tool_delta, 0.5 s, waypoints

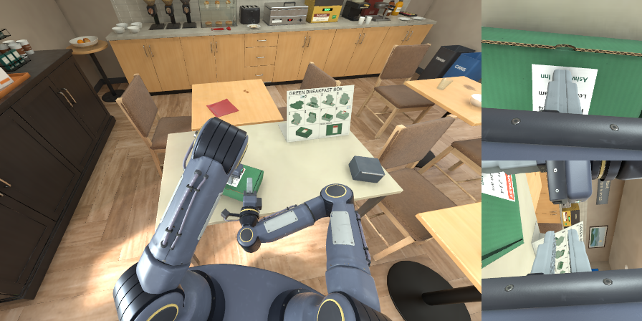R 36 613 423, 4 0 100, 0 -100 0, 14. L -47 696 488, 1 100 0, -92 1 38, 0. Base. Camera 781, 0 75 66, 100 0 0

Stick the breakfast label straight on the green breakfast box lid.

R407546518500500500526 L499533438500500500540 B500500500
